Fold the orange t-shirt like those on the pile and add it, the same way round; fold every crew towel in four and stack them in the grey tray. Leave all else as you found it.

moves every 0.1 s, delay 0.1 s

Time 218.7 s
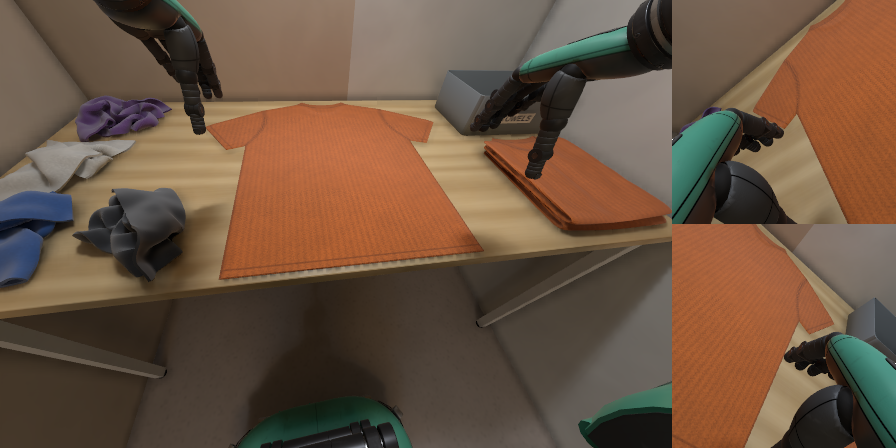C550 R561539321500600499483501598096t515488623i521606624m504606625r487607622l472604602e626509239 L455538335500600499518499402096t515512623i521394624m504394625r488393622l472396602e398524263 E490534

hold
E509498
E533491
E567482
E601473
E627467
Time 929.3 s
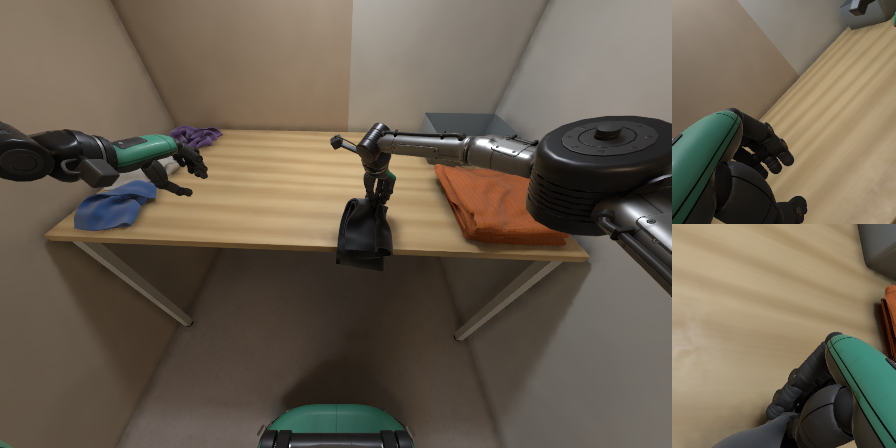C546 R526610379490598483550520584000t494535621i520537620m503551627r488555624l471549610e567534299 L428569344514594531461534415030t515476624i521431625m504431625r487430622l472428609e373534233 E500539

R500500501r501490495
hold
hold
Rr500490495
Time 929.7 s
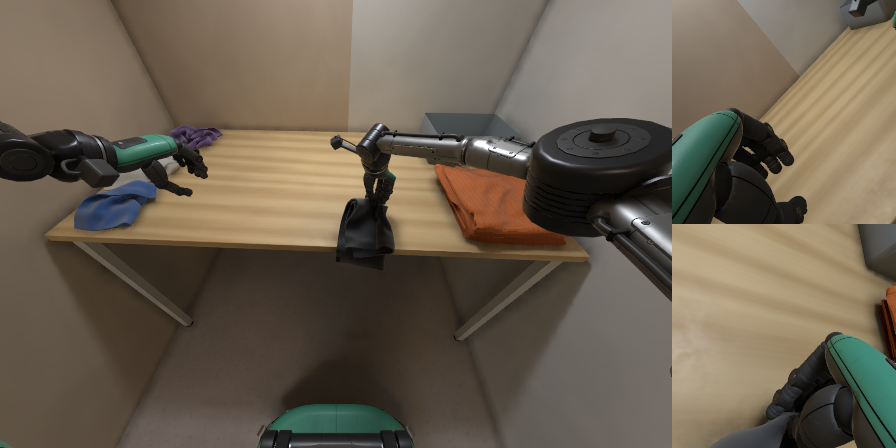C546 R526610379490598483550520584000t494535621i520537620m503551627r488556624l471549610e566534299 L428569344514594531461534415030t515476624i521431625m504431625r487430622l472428609e373534233 E500539

R500500500499500501500
hold
hold
hold
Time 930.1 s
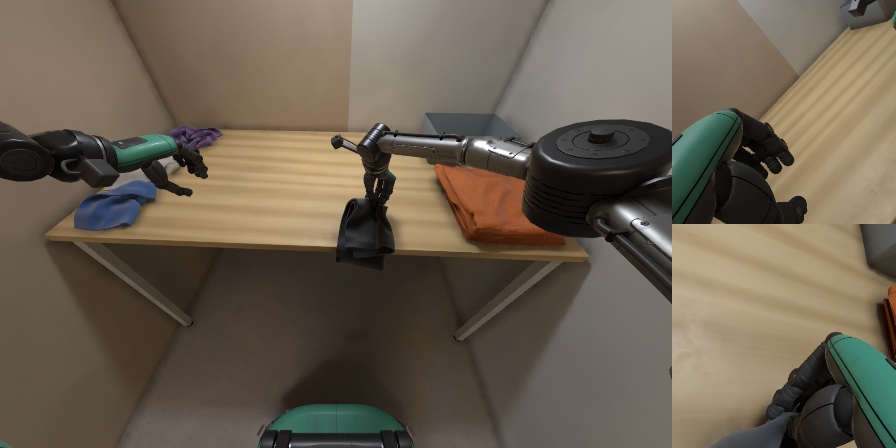C546 R525610379489598482550521584000t494535621i520537620m503552627r487556623l471549610e566535299 L428569344514594531461534415030t515476624i521431625m504431625r487430622l472428609e373534233 E500539

hold
R500503503
R500507506499499500500
R500511509498498500500
R500513511498498501500
R499512511499498501500
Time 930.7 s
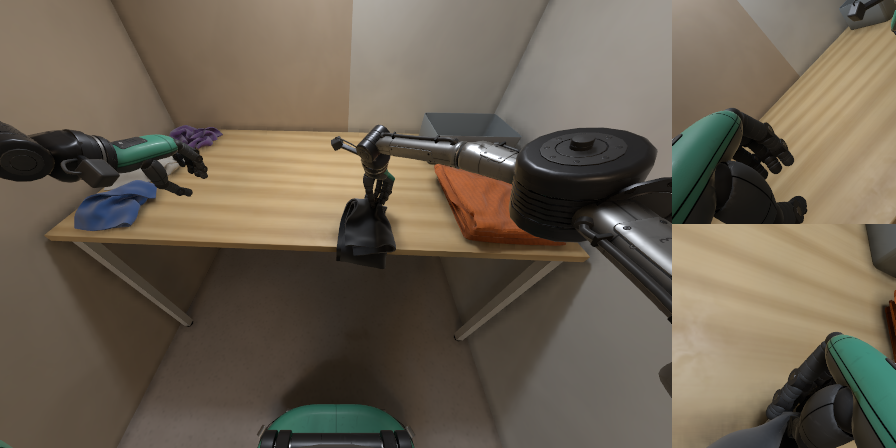C546 R525612381489598481549522584000t494535621i520537620m503552627r487556623l471549610e563538299 L428569344514594531461534415030t515476624i521431625m504431625r487430622l472428609e373534233 E500539

R499510509
R500505505
R501502501500500500500
R500500500
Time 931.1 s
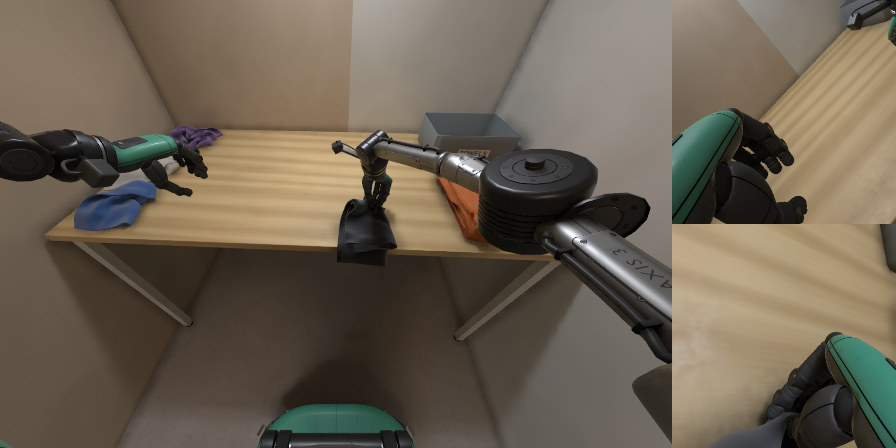C546 R525617385489597479547524585000t494535621i520537620m503552627r487556623l471549610e556543299 L428569344514594531461534415030t515476624i521431625m504431625r487430622l472428609e373534233 E500539

hold
hold
hold
R501499500t525544480i498489493r501491496l501500499
Rt523532489i500500499m501493494r501498497l499506501
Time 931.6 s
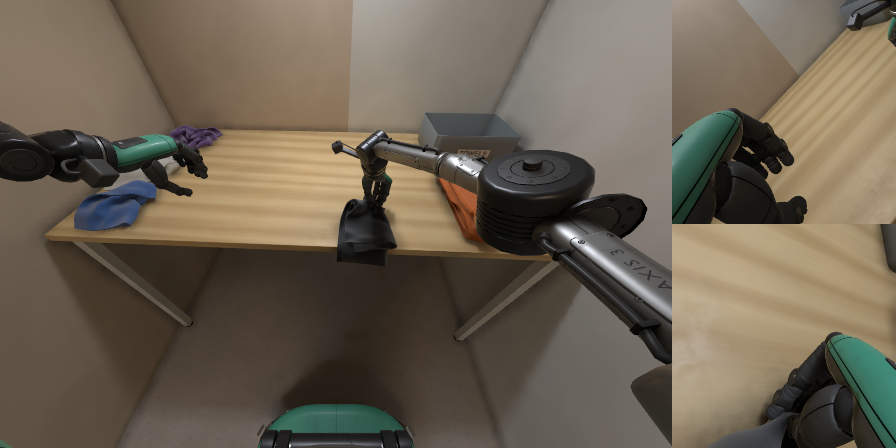C546 R525617385489597479547524585000t494535621i520537620m503552627r487556623l471549610e555543299 L428569344514594531461534415030t515476624i521431625m504431625r487430622l472428609e373534233 E500539

R501498501t521506501i502525507m500511498r500508499l499517501
Rt520484504i502536506m501519499r500518499l500524500
R500499501t520478504i500529503m501521499r500515499l502519499
R500499501t513477500i498523497m501516498r501512499l501511499
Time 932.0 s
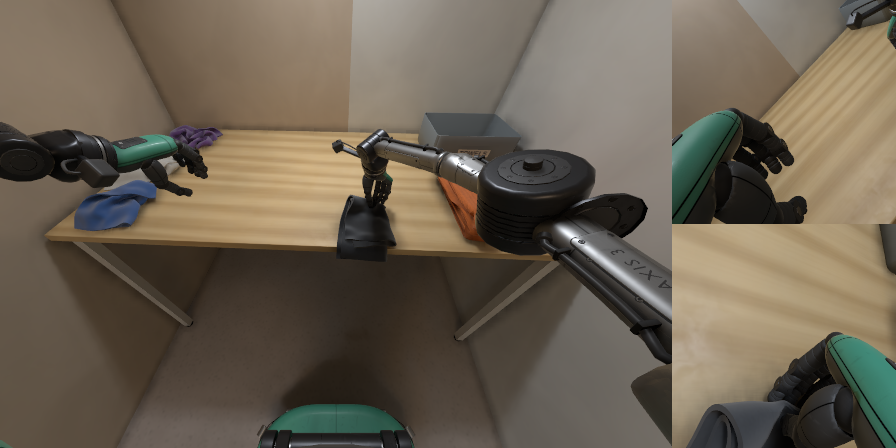C546 R525616386489597479547524585011t507535623i522559626m504563626r487565623l470564611e555543299 L428569344514594531461534415030t515476624i521431625m504431625r487430622l472428609e373534233 E500539

Rt504491500i499509499m500507499r500506499l501507499
R501498501t500499500i500503500
Ri501498501r500501500
Rt498502500
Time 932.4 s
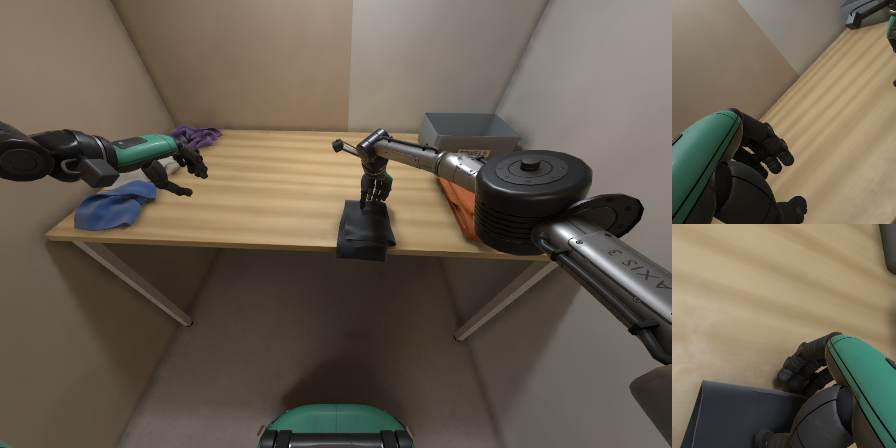C546 R526616386489597479547524585048t517515624i521579625m504577625r487577621l472578609e555543299 L428569344514594531461534415030t515476624i521431625m504431625r487430622l472428609e373534233 E500539

Ri500499500
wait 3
R500496500
R500492500502499500500
R500486501503498499500e510486500
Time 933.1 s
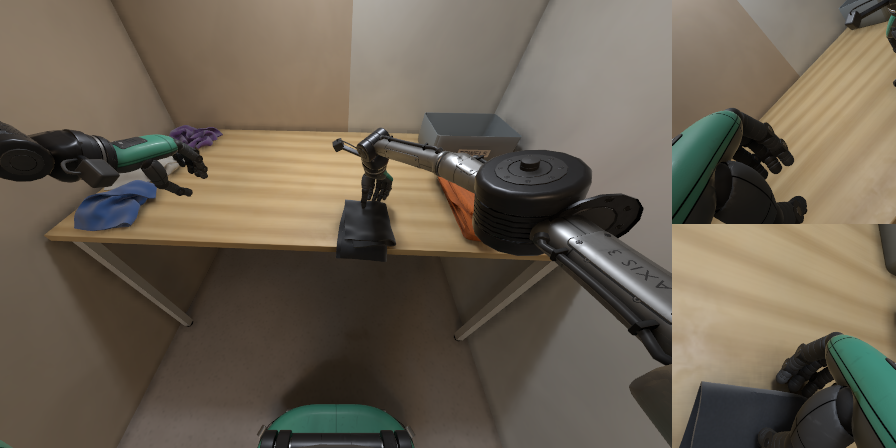C546 R526616386489597479547524585045t515517624i521577626m504577625r488577622l472578609e555543299 L428569344514594531461534415030t515476624i521431625m504431625r487430622l472428609e373534233 E500539

R501480501505497498500
R500474500506496496500
R501472499508495496500
R502472497510493496500
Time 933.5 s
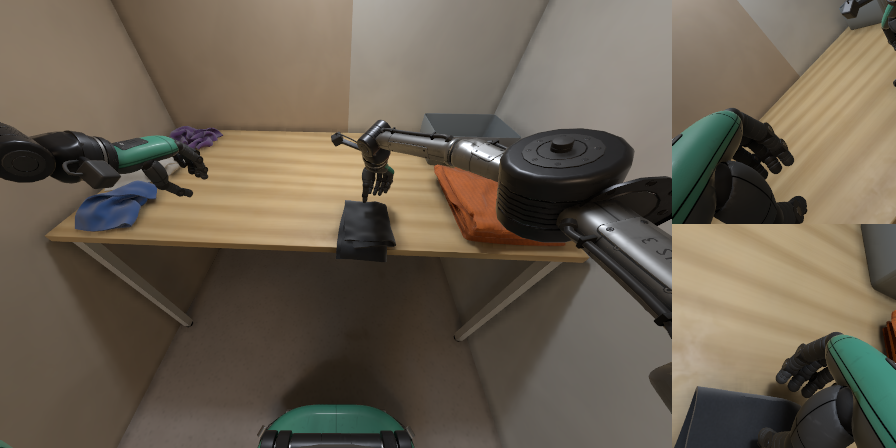C546 R526610387491598484545518588045t515517624i521577626m504577625r488577622l472578609e560536300 L428569344514594531461534415030t515476624i521431625m504431625r487430622l472428609e373534233 E500539

R505474493511490497500
R508477486512488497500
R510479481512487497500e542474485
R512482475512486497500e541476483
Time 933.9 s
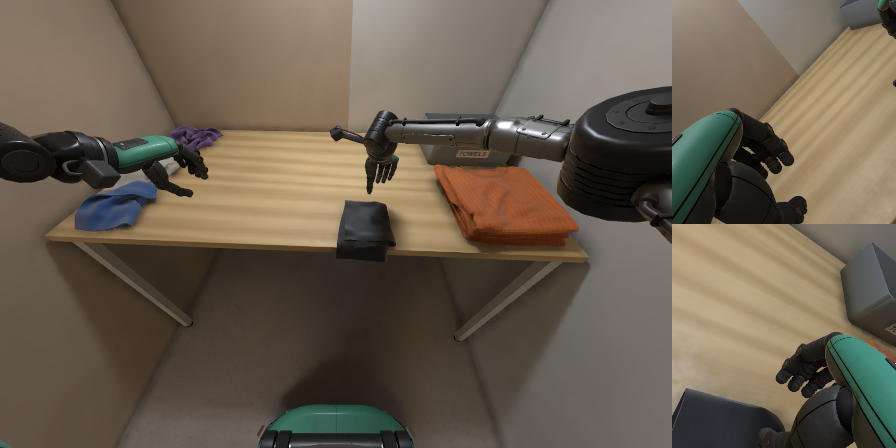C546 R528598385498600500533500594045t515517624i521577626m504577625r488577622l472578609e574526297 L428570344514594531461534415030t515476624i521431625m504431625r487430622l472428609e373534233 E500539

R514484470512486497500e544480478
R515487467512486498500e545487475
R515489466512486498500
R515493466511486498500
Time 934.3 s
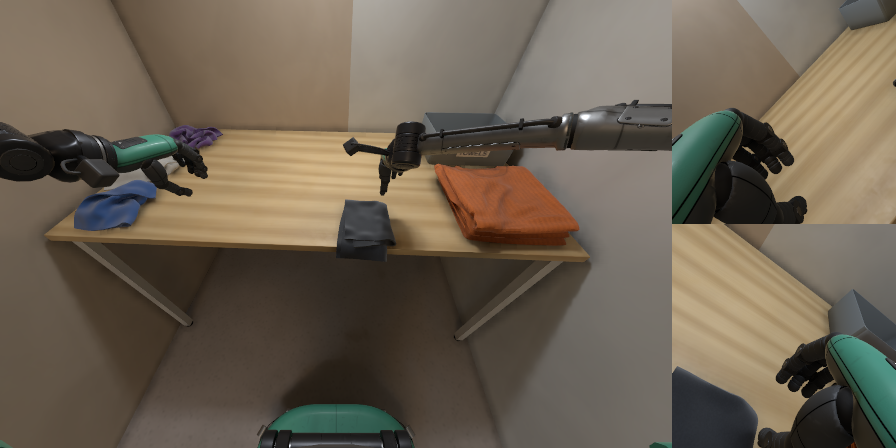C546 R534591374501598518514482597045t515517624i521577626m504577625r488577622l472578609e592517289 L428569344514594531461534415030t515476624i521431625m504431625r487430622l472428609e373534233 E500539

R514498466511486498500
R513503466511487500500e542521466
R513507465511487501500
R513510464511487502500
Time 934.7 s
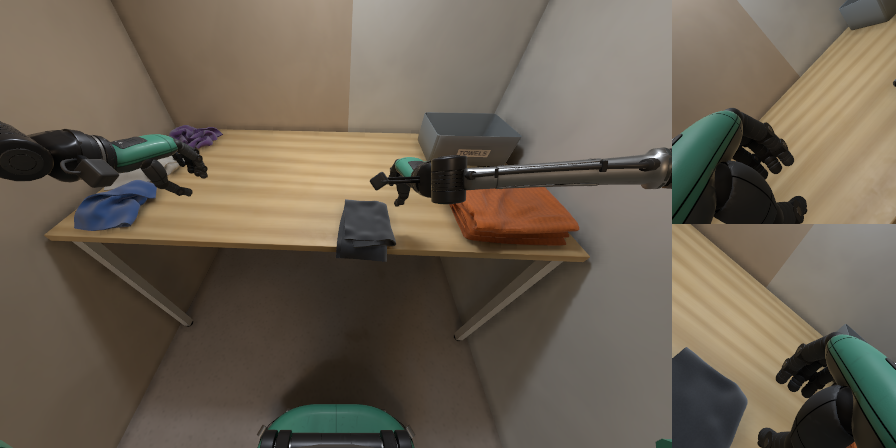C546 R539589362498594533496467594045t515517624i521577626m504577625r488577622l472578609e609521276 L428569344514594531461534415030t515476624i521431625m504431625r487430622l472428609e373534233 E500539

R512514463511486502500
R511516465510487502500
R511517468509489502500
R509516473507492501500
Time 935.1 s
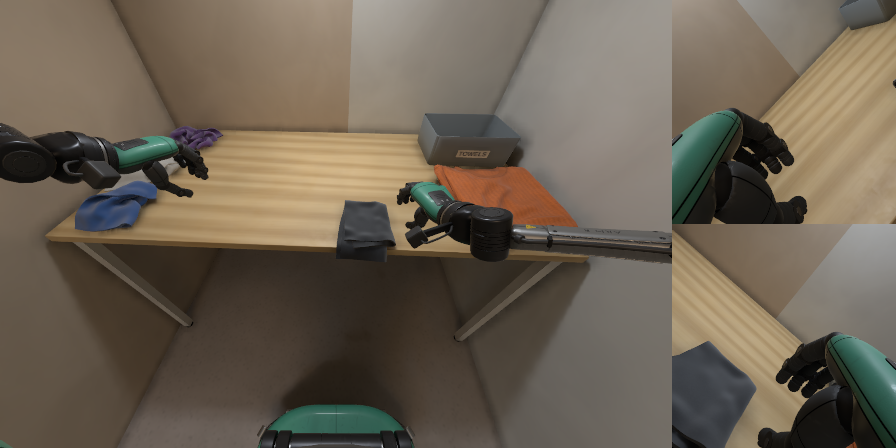C546 R543593346487587547479451584045t515517624i521577626m504577625r488577622l472578609e622532260 L428570344514594531461534415030t515476624i521431625m504431625r487430622l472428609e373534233 E500539

R507513478506493501500
R504509485504495501500
R503506491502497500500
R501503496
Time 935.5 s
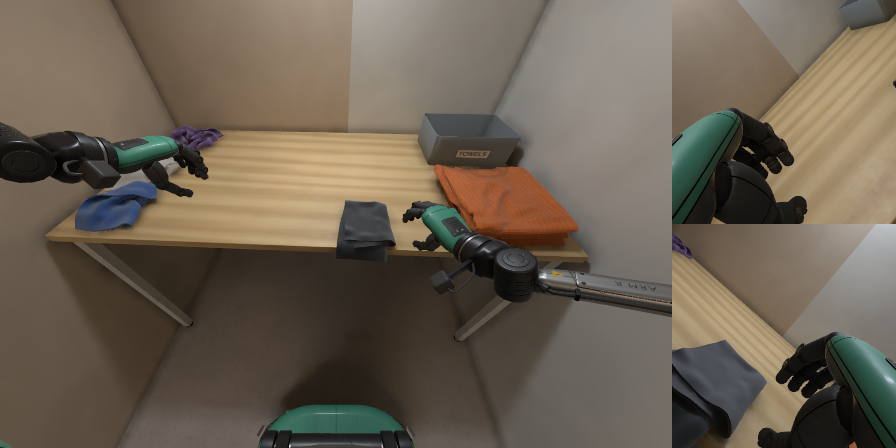C546 R546598337480582553471443577045t515517624i521577626m504577625r488577622l472578609e626537249 L428570344514594531461534415030t515476624i521431625m504431625r487430622l472428609e373534233 E500539

hold
hold
hold
R497500501499501500500t500501500i500499500r500497500l501497500
R493500502498503500500t500509499i500495499m500498500
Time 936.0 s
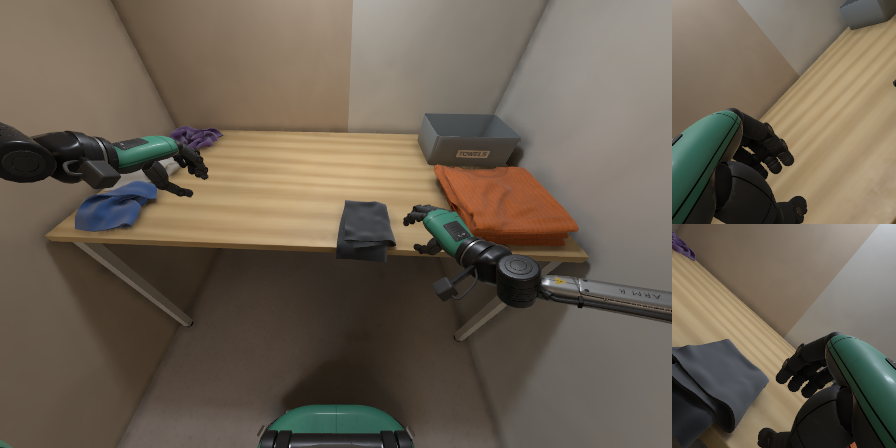C546 R546599336480582553470443577045t515517624i521577626m504577625r488577622l472578609e627538248 L428570344514594531461534415030t515476624i521431625m504431625r487430622l472428609e373534233 E500539

R487500503496507500500t500502500i500497500r500498500l500498500
R482502505494510499500t500507499i500496500m500498500r500499500
R477504507493512498500t501516497i500491499m500495499
R476507508492513498500t500502500i500498500m500499500
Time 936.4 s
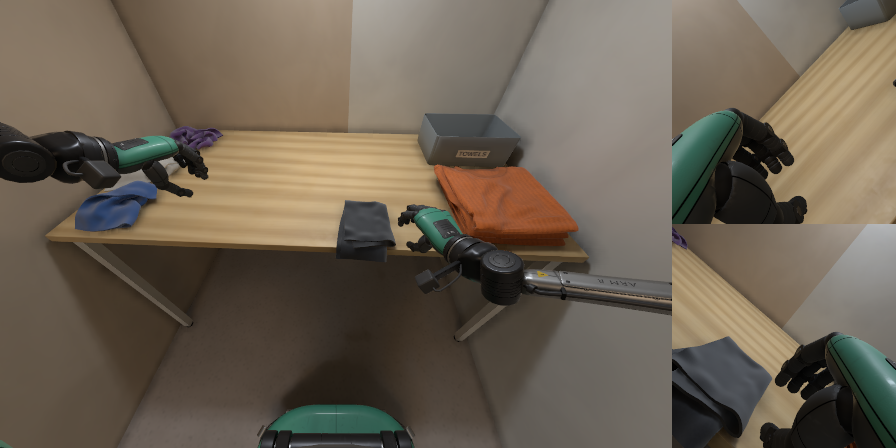C546 R542600337484585551477447582037t515522624i521573625m504575625r488575622l472576609e624537256 L428569344514594531461534415030t515476624i521431625m504431625r487430622l472428609e373534233 E500539

R476509508491514498500t499494501i500503500
R477510509492514498500t499489502m500501501
R477513511492514499500
R478516512492514499500e463506537
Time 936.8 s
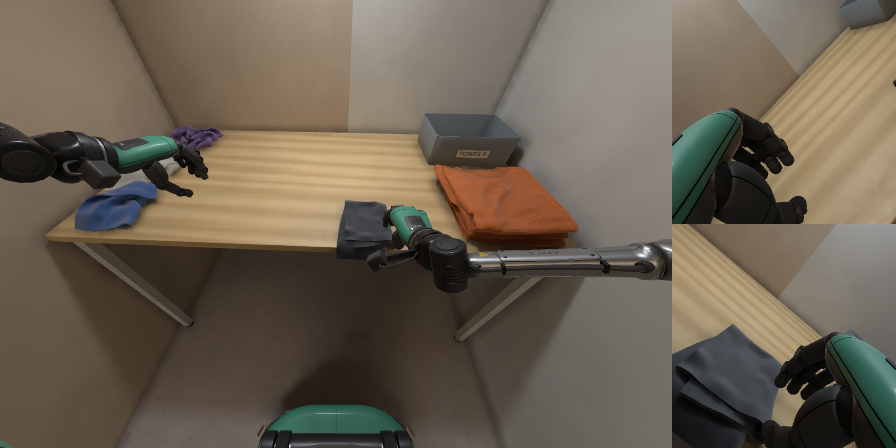C546 R533604341496590542492457590035t515522624i521572625m504574625r488574622l472576609e612538274 L428570344514594531461534415030t515476624i521431625m504431625r487430622l472428609e373534233 E500539

R479519512493514500500e463508532
R482520512494512500500
R487516509496509500500
R492511506498506500500
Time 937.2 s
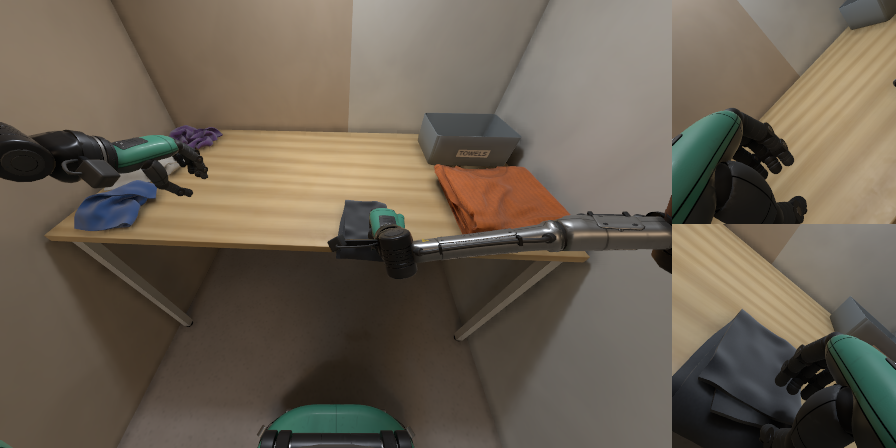C546 R525610344502594534508466594038t515520625i521573625m504573626r488574622l472576609e598541287 L428569344514594531461534415030t515476624i521431625m504431625r487430622l472428609e373534233 E500539

R497505502
hold
R500499500
hold
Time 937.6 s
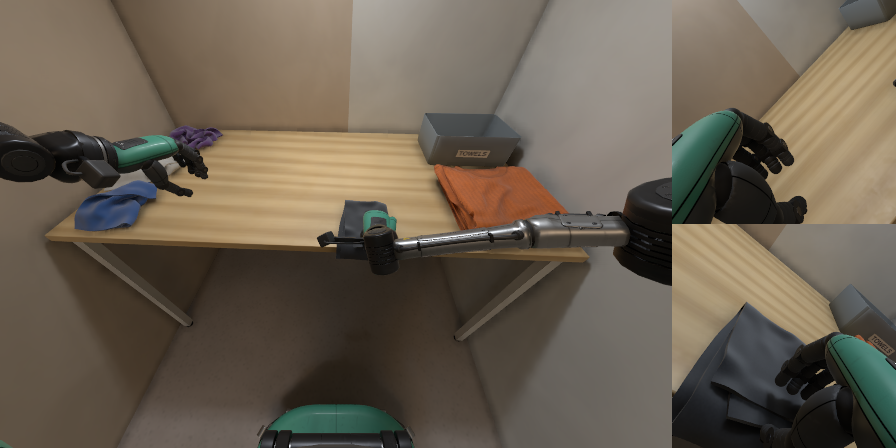C546 R522614347505595531515469594038t515520625i521573625m504573626r488574622l472576609e593543289 L428569344514594531461534415030t515476624i521431625m504431625r487430622l472428609e373534233 E500539

R500500500
R500503500
R500506501
R500509501
R501511501501500500500
R501511500
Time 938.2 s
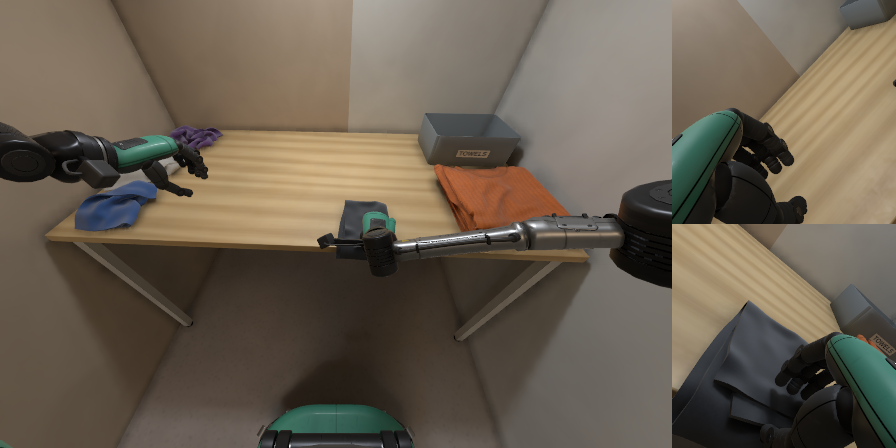C546 R522616347505595531515469594038t515520625i521573625m504573626r488574622l472576609e593545289 L428569344514594531461534415030t515476624i521431625m504431625r487430622l472428609e373534233 E500539

R500508500
R500504500
R500502500
hold
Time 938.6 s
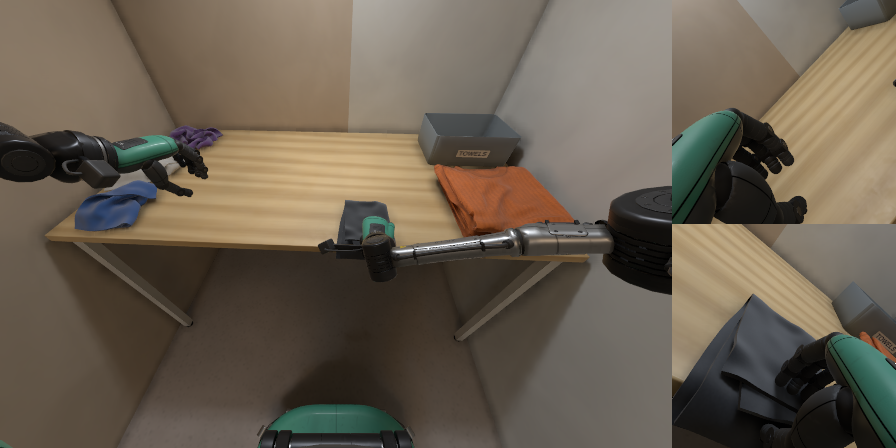C546 R523620347505595532515468593038t515520625i521573625m504573625r488574622l472576609e592547289 L428569344514594531461534415030t515476624i521431625m504431625r487430622l472428609e373534233 E500539

hold
R500501498502500500500t500504500i500498500m500497500r500497500l500497500
R499501497504500499500t500506500i500496500m500495500r500495500l500494500e498500501
R499501495506500499500t500506500m500495500e497501502
R499500495507500499500t500505500i500495500m500494500r500495500l500495500
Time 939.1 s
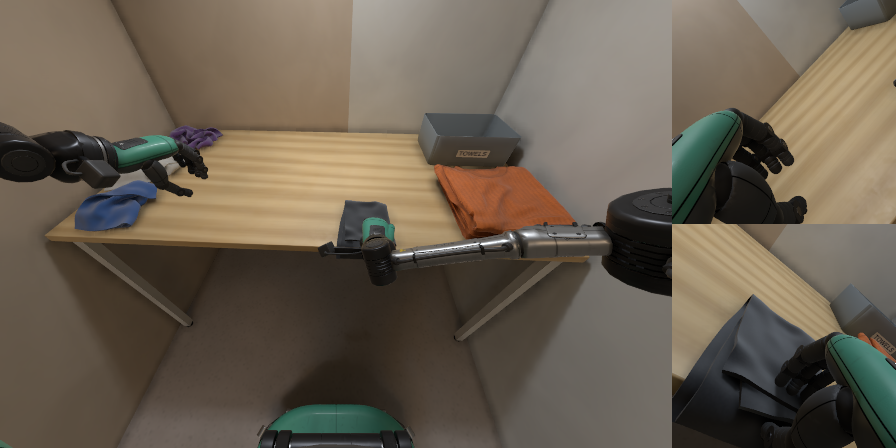C546 R522620347505594534515465593033t515523625i521572625m504572626r488572622l472573609e592547289 L428569344514594531461534415030t515476624i521431625m504431625r487430622l472428609e373534233 E500539

R499502494509500499500t500505500i500495500m500494500r500495500l500495500
R499501494511500498500t500505500i500495500m500494499r500495500l500495500
R499502493513500498500t500505500i500495500m500493499r500495500l501495500
R499502493514500498500t500506500i500494500m500493499r500495500l501495500
